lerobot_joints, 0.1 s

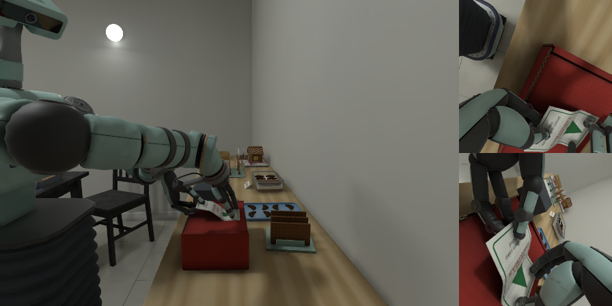R joints 84 45 -78 88 95 -42 -19, 581 -28 98, 38 -1 -93, 10 99 3, 36, tips 12 15 104, 17 63 105, 4 64 105. L joints 51 18 -46 112 59 -113 -90, 502 -23 113, 90 -33 -27, 29 1 96, 0, tips 15 -35 104, 21 -42 106, 5 -44 105. Torso joints 237. Base. Camera 567 -705 347, 2 99 -15, 100 -2 -1
{"right_j1.pos": 83.6, "right_j2.pos": 44.8, "right_j3.pos": -78.5, "right_j4.pos": 87.5, "right_j5.pos": 94.8, "right_j6.pos": -41.5, "right_j7.pos": -19.4, "right_grip.pos": 45, "right_thumb_x.pos": 11.6, "right_thumb_y.pos": 14.8, "right_thumb_z.pos": 104.2, "right_index_x.pos": 16.9, "right_index_y.pos": 63.1, "right_index_z.pos": 104.9, "right_middle_x.pos": 3.5, "right_middle_y.pos": 64.0, "right_middle_z.pos": 105.4, "left_j1.pos": 51.0, "left_j2.pos": 17.8, "left_j3.pos": -45.7, "left_j4.pos": 112.1, "left_j5.pos": 59.3, "left_j6.pos": -113.5, "left_j7.pos": -89.8, "left_grip.pos": 0, "left_thumb_x.pos": 14.9, "left_thumb_y.pos": -34.5, "left_thumb_z.pos": 104.5, "left_index_x.pos": 20.8, "left_index_y.pos": -42.5, "left_index_z.pos": 105.5, "left_middle_x.pos": 4.7, "left_middle_y.pos": -43.5, "left_middle_z.pos": 104.5, "t1.pos": 236.9, "forward.pos": 0.0, "left.pos": 0.0, "turn_left.pos": 0.0}

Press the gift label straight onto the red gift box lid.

{"right_j1.pos": 83.2, "right_j2.pos": 44.3, "right_j3.pos": -78.7, "right_j4.pos": 86.7, "right_j5.pos": 94.9, "right_j6.pos": -41.5, "right_j7.pos": -20.2, "right_grip.pos": 45, "right_thumb_x.pos": 12.7, "right_thumb_y.pos": 14.3, "right_thumb_z.pos": 104.5, "right_index_x.pos": 18.4, "right_index_y.pos": 63.9, "right_index_z.pos": 105.6, "right_middle_x.pos": 3.5, "right_middle_y.pos": 63.8, "right_middle_z.pos": 105.3, "left_j1.pos": 51.3, "left_j2.pos": 17.8, "left_j3.pos": -45.4, "left_j4.pos": 112.1, "left_j5.pos": 59.8, "left_j6.pos": -113.7, "left_j7.pos": -89.8, "left_grip.pos": 0, "left_thumb_x.pos": 15.5, "left_thumb_y.pos": -33.5, "left_thumb_z.pos": 104.5, "left_index_x.pos": 21.5, "left_index_y.pos": -44.0, "left_index_z.pos": 105.5, "left_middle_x.pos": 4.7, "left_middle_y.pos": -45.0, "left_middle_z.pos": 104.5, "t1.pos": 236.5, "forward.pos": -0.2, "left.pos": 0.1, "turn_left.pos": 0.0}
